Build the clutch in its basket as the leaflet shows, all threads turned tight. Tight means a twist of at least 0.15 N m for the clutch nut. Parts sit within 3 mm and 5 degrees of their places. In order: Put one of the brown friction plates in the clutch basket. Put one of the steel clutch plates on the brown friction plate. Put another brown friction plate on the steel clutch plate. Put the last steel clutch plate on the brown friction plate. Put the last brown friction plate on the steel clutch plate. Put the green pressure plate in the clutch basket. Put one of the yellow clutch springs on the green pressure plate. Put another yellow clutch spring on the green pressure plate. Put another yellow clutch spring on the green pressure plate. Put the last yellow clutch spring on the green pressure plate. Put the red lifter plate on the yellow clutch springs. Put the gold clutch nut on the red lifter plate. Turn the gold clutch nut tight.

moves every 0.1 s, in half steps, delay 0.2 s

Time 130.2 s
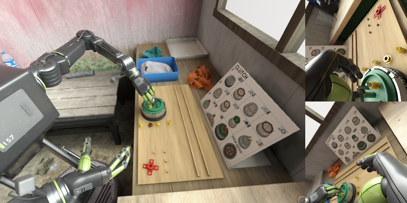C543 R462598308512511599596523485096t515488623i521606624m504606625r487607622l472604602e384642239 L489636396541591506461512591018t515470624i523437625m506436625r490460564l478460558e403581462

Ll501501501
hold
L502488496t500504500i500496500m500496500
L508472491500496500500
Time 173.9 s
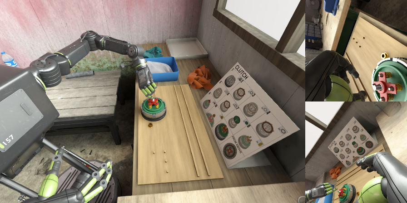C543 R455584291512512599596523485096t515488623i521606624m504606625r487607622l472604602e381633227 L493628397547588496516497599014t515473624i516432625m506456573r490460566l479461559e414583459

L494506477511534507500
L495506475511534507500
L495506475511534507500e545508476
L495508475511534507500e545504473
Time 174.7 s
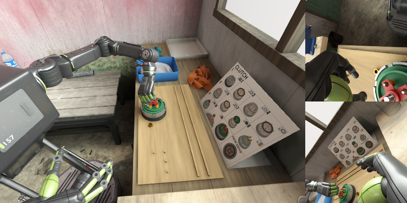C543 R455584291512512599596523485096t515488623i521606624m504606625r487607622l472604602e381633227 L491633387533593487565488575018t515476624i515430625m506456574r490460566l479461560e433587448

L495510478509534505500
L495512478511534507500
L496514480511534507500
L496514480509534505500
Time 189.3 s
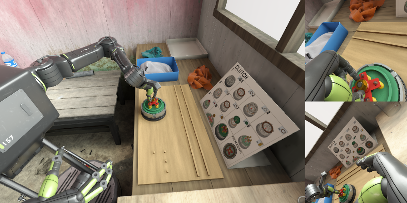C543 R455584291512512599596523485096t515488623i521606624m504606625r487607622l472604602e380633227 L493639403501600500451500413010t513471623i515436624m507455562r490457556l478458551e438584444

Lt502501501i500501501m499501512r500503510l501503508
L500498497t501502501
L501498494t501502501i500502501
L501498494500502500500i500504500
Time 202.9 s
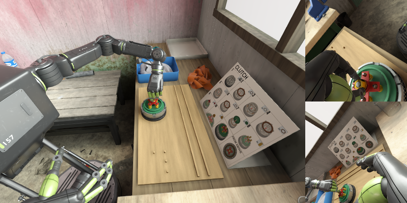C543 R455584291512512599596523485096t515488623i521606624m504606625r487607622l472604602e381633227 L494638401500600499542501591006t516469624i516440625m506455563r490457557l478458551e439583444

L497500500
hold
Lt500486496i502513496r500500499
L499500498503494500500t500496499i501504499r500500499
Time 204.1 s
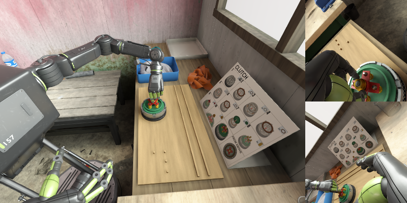C543 R455584291512512599596523485096t515488623i521606624m504606625r487607622l472604602e381633227 L494639401500600500482500598014t516474625i515435625m506455563r490457557l478458551e425584454

L497498500499420498500
L499498498499422498500
L499496498499422498500
L496496498500424500500i500501499
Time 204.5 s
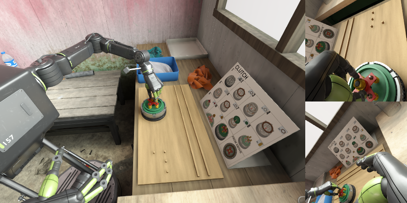C543 R455584291512512599596523485096t515488623i521606624m504606625r487607622l472604602e381633227 L494639401500600500432500573014t516474625i515435625m506455563r490457557l478458551e414584459

L497496500500422500500i500502499
L498498501499420498500
L499498498499416498500
L499496498500408500500
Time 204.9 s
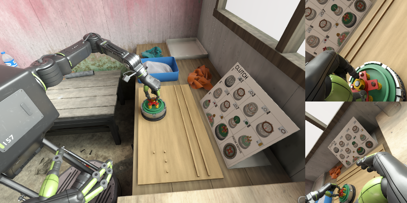C543 R455584291512512599596523485096t515488623i521606624m504606625r487607622l472604602e381633227 L493639402500600500403500523014t516474625i515435624m506455563r490457557l478458551e414584459

Re500500500 L499496498500400500500i500501500e575494462
L499498498499396498500
L498498501500396500500
L496500501498398501500
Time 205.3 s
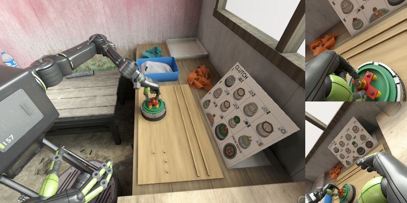C543 R455584291512512599596523485096t515488623i521606624m504606625r487607622l472604602e381633227 L493639402500600499411500454014t516474625i515435625m506455563r490457557l478458551e429583452

L497498500500414500500i500499501m500500502r500501502l500501501e562496447
L496496498501452502500m500499504r500500503l500500503
hold
Li500499500m500501505r500500503l501502504
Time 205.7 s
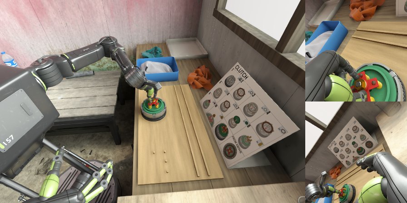C543 R455584291512512599596523485096t515488623i521606624m504606625r487607622l472604602e380633228 L494639402501600500460500409014t516474625i515435625m506455564r490458558l478459552e441582442

Lt499499500m500501503r500500503l500501503
Lt499494500i500505500m500502507r500502506l501502505
Li500505500
Lt500494500i500505500l501501503
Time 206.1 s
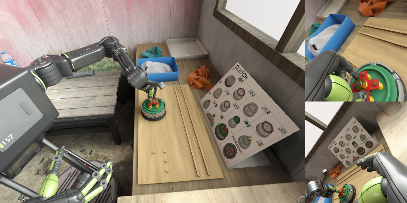C543 R455584291512512599596523485096t515488623i521606624m504606625r487607622l472604602e380633228 L493639402500600500462500408014t516473625i515434625m506456569r490458562l478460556e441583442

L499498498500502500500t500497499i500503499
L498500501500510500500t501492497i501508497m500500499r500500499l500500499
L498500501500522500500m500500497r500500497l500500498
L499498498500542500500t501491498i501508498l500500497
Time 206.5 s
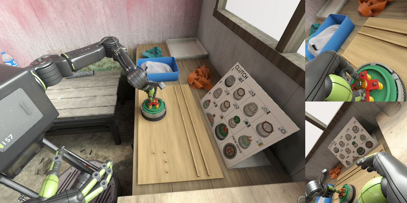C543 R455584291512512599596523485096t515488623i521606624m504606625r487607622l472604602e380633228 L493639402500600500460500408008t515470625i515437626m506457574r490460566l479461560e441583442

L499498498500574500500t500490498i501508498m500500497r500500497
L499498498502596499500t501489498i502510498m500500497r500500497l501499498
L499500498502602499500t501488497i502511497m500500497l501499498
L499500498500602500500
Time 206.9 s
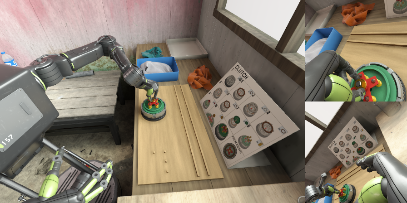C543 R455584291512512599596523485096t515488623i521606624m504606625r487607622l472604602e380633228 L493639402500600500425500433006t515468624i515439625m506456571r490460563l478461557e430583451

L497500497500598500500t501486496i502513496m500500497r500499498l500499498
L497500497500592500500t501485495i502514495e443508525
L496500498501586502500t501484495i502515495m500500497r500499498l500499498
L496500498501580502500t502483494i503517494r500499498
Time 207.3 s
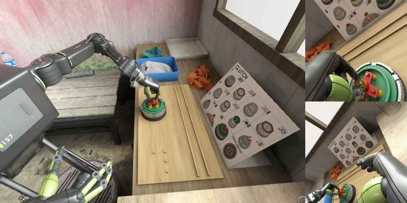C543 R455584291512512599596523485096t515488623i521606624m504606625r487607622l472604602e381633227 L494638402500600500400500503005t515468624i516439625m507456568r490459560l479459554e415583459

L497502497500576500500
L497502497500576500500t502481494i503519493m500499498r499499498l500500499
L497502497501576502500
L497502497500578503500t502480493i503520493m500499498r500499498l500500498
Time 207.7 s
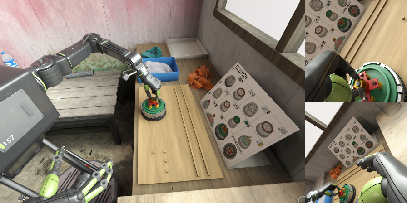C543 R455584291512512599596523485096t515488623i521606624m504606625r487607622l472604602e381633227 L494638401501600500419501559005t515468624i516439625m507456565r490458558l479459553e413584459

L496502498501586504500
Re498500501 L497502497503592503500e563492470
L497502497503598503500
L497502497503604503500
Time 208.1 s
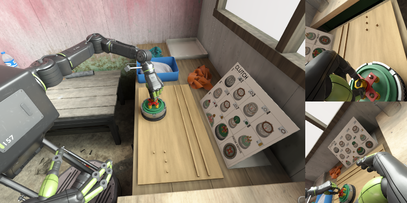C543 R455584291512512599596523485096t515488623i521606624m504606625r487607622l472604602e381633227 L494638401501600500477500597005t516468624i515440625m507455563r490457556l478459551e423584455

L495502497503606503500
L495502497501592502500
L497500497501554502500
hold
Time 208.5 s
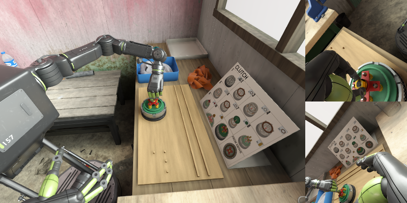C543 R455584291512512599596523485096t515488623i521606624m504606625r487607622l472604602e381633228 L494638401501600499543500590005t516468625i516440625m507455563r490457556l478459551e439583444

hold
hold
L496500498504496502500t499486496i502512496
L496502498503488500500t500497499i501503499
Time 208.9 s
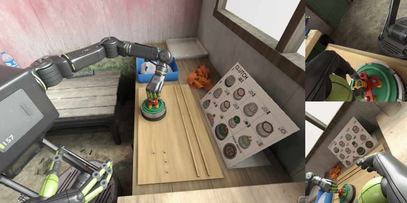C543 R455584291512512599596523485096t515488623i521606624m504606625r487607622l472604602e381633228 L494638401501600499556501583005t517468625i516440625m507455563r490457556l478459551e441583442

L497502500501472502500t500502500i500498500
L497502500501454502500t500503500i499496500e469496528
L497500500500428500500t501505500i499494500m500500501r500500501l500500501
L496500501500408500500t500504500i499494500m500502504r500501502l500501503
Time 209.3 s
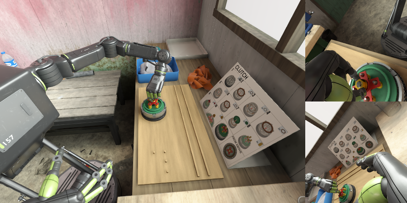C543 R455584291512512599596523485096t515488623i521606624m504606625r487607622l472604602e381633228 L494638401501600500543500590008t516470625i516438625m507455563r490457556l478459551e437583446

L494498502498400501500t499503500i500496500m500501504r500502506
L494494499497400500500t498500500i500499500m500501507r500501504l501502506
L496494498499408498500l500500504
L497496497499418498500r500502503l500500502
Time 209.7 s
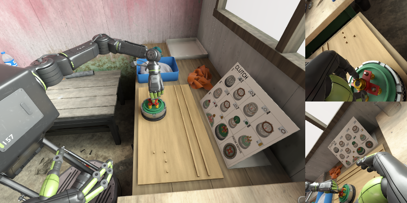C543 R455584291512512599596523485096t515488623i521606624m504606625r487607622l472604602e380633228 L494639402500600500475500597015t516474625i515432625m507456567r490459560l478460554e421583456

L497498497499422498500m499500502r500502504l500500502
L499498498499424498500m499500502e476506509
L499496498497424500500m500500502
L497496500497422500500m500500502r500499501l501500501
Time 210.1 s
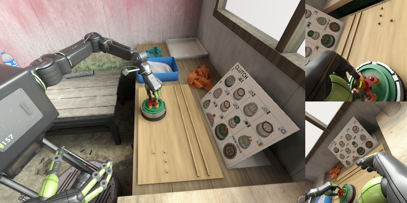C543 R455584291512512599596523485096t515488623i521606624m504606625r487607622l472604602e381633228 L493639401500600500423500564014t515474625i515433625m506457571r490461564l478460557e413583460

L497496500500420500500l501500501
L499498498500416500500
L500496500499408498500
Re500498500 L500496500499402498500e570492466
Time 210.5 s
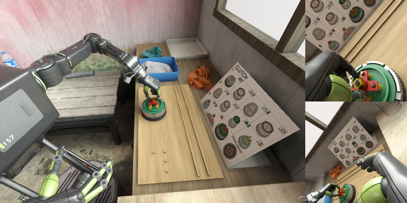C543 R455584291512512599596523485096t515488623i521606624m504606625r487607622l472604602e381633227 L493639401500600500400500510014t515474625i515433625m506457573r490460565l479461559e416584458

L499498498500398500500
L500496500501398502500
L497500500501398502500
L497498500501410502500
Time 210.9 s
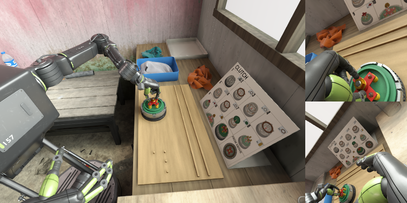C543 R455584291512512599596523485096t515488623i521606624m504606625r487607622l472604602e381633227 L493639402501600499420500440014t515474625i515433625m506457573r490460566l479461559e432583449

L496498498501448502500
hold
L496496501
hold
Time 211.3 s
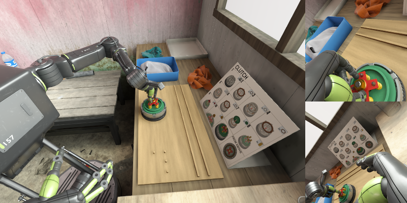C543 R455585291512512599596523485096t515488623i521606624m504606625r487607622l472604602e381633227 L493639402500600500460500408014t515474625i515433625m506457573r490460566l479461559e441583442

hold
hold
L500498497
hold
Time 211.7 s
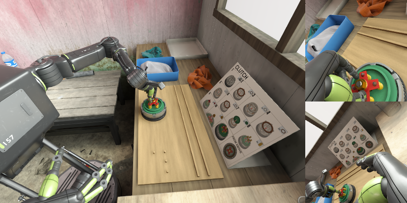C543 R455584291512512599596523485096t515488623i521606624m504606625r487607622l472604602e381633227 L493639402500600500460500408014t515474625i515433625m506457573r490460566l479461559e441583442

hold
Lt500496500i500503500
Lt500494500i500505500
L499498498500502500500t500494500i500505500
L499498498500506500500t500499500i500505500
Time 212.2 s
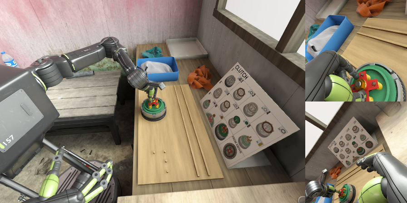C543 R455584291512512599596523485096t515488623i521606624m504606625r487607622l472604602e381633227 L493639402500600500460500408010t515471625i515435626m506457574r490460566l479461559e441583442

L497498500500518500500t501495499i501505499
L497498500500534500500t501491497i501508497m500500499r500500499l500500499
L499498498500564500500t501489497i502509497m500500498r500500498l500500498
L499500498500590500500m500500497r500500497
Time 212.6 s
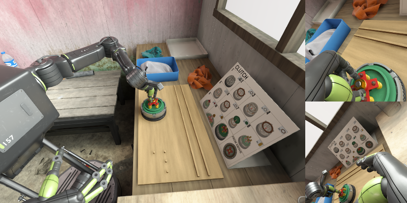C543 R455584291512512599596523485096t515488623i521606624m504606625r487607622l472604602e381633227 L494639401500600500442500419006t515468624i515438625m506457573r491460565l479461559e439583444

L497498500500602500500t500490498i501509498m500500497l500500498
L497498500502604499500t500489497i501510497m500500497r499500498l500500498
L499500498502598499500t500488497i501511497m500500497r499499498l500500498
L499500498500592500500t500487496i502512496r500499498l500499498
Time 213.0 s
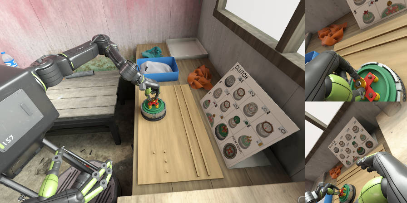C543 R455584291512512599596523485096t515488623i521606624m504606625r487607622l472604602e381633227 L493639401500600500402500481005t516468624i515438625m506457570r490460562l479460556e423584455

L499500498500586500500
L499500498500580500500t501485495i502514495m500499498r500499498l500499498
L499500498500578500500t501484495i502515495m500499498r500499498
L499500498500576500500t502483495i503516495m500500497r500499498l500499498
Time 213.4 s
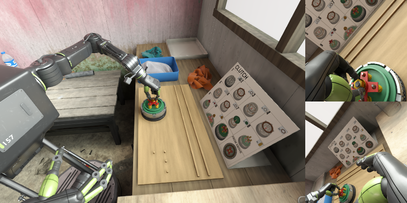C543 R455584291512512599596523485096t515488623i521606624m504606625r487607622l472604602e381633227 L493639401500600500407500537005t515468624i515438625m506456568r490459560l478459554e413584459

L499500498500576500500t502482494i503517494m500500498r500499498
L500500497502578499500t501481493i503518493m500500498r499499498
L500500497503582500500t501479493i503519493m500499498r499499498l500500499
Re500500500 L499500496501590502500e559494471
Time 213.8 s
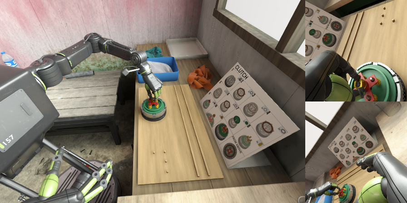C543 R455584291512512599596523485096t515488623i521606624m504606625r487607622l472604602e381633227 L494639401500600500449500586005t516468624i516439625m507456565r490458558l478458552e416584458

L499500496501596502500
L499500496503602500500
L499500496503606500500
L499500496501602502500
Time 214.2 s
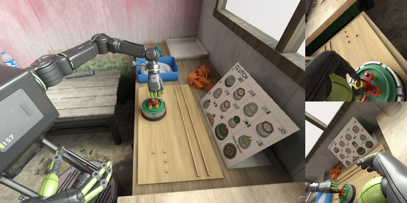C543 R455584291512512599596523485096t515488623i521606624m504606625r487607622l472604602e381633227 L494638401501600500510500599005t517468625i516440625m507455564r490457557l478459552e431583450

L499500496501566502500
hold
L497500497503506500500
Lt497479492m500500499r500500499l500500499
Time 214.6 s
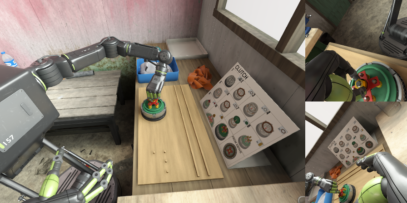C543 R455584291512512599596523485096t515488623i521606624m504606625r487607622l472604602e381633227 L494638401501600499555501583005t518468625i516440625m507455563r490457557l478459552e441583442

Lt498483494i502514495
L497500497503496500500t499493498i501506498
L497500497503488500500t500501500i500499500m500500501r500500501l500500501
L499500498500472500500t501503500i500497500m500500501r500500501
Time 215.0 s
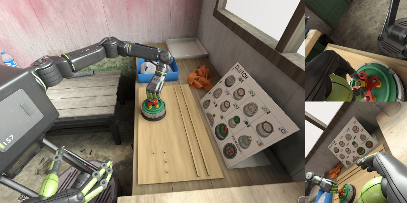C543 R455584291512512599596523485096t515488623i521606624m504606625r487607622l472604602e381633227 L494638401500600499555500583006t517468625i516440625m507455563r490457556l478459551e441583442

L499500498500456500500t501504500i500495500e470496530
L496500501501430502500t500503500
L494498502500408500500
L494498502499398498500t500501500i499500500
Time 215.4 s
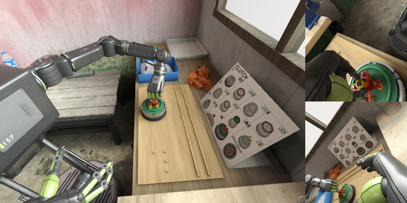C543 R456584291512512599596523485096t515488623i521606624m504606625r487607622l472604602e380633228 L494639401500600500523500597013t518473625i516435625m507455564r490457557l477459552e434583448

L494496499499398498500t500501500m500500502r500500501l501501501
L496496498499406498500t499501499i499500500m500501505r500500503l501500501
L499496498499416498500m500501505l500500502
L499496498499422498500t498500500m500501505r500500503l500500502
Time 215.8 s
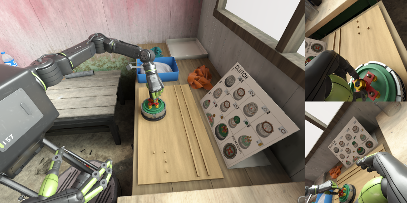C543 R455584291512512599596523485096t515488623i521606624m504606625r487607622l472604602e380633228 L494639401500600500450500587014t518474625i515434625m507455565r490458558l478459553e418583457

L499496498500426500500
L496498498500426500500i500499500m500501503r500500502l501502504
L497498500500424500500t499499500m500500502r500500502l501502503
L499496498499420498500m500500502l501500502
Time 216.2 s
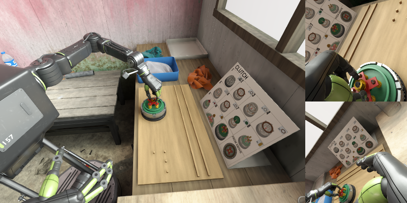C543 R455584291512512599596523485096t515488623i521606624m504606625r487607622l472604602e380633228 L493639401499600500411499546014t516474625i515434625m507457570r490458561l478460555e413583459

L499496498499416498500m499500502r500500502l501500502
L500496500499408498500m499500502
Re502500499 L500496500499400498500m500500502e571498463
L499498498500396500500m500499502r500501501l500500501
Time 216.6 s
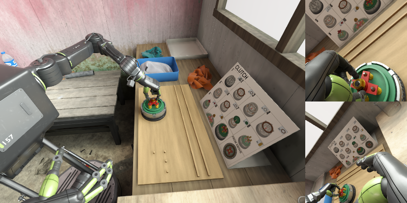C543 R455584291512512599596523485096t515488623i521606624m504606625r487607622l472604602e380633228 L493639401500600500401500484013t515473625i515433625m506457573r490458564l479461558e420584457

L500496500500396500500
Re500502500 L497498500500396500500e582494436
L497498500501398502500r500501501
L497496500501434502500
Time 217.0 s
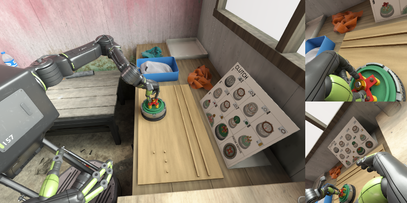C543 R455585291512512599596523485096t515488623i521606624m504606625r487607622l472604602e381633227 L494639402501600499442500418014t515473625i515433625m506457574r490458565l479461559e437583445

hold
Lr500501501
hold
hold
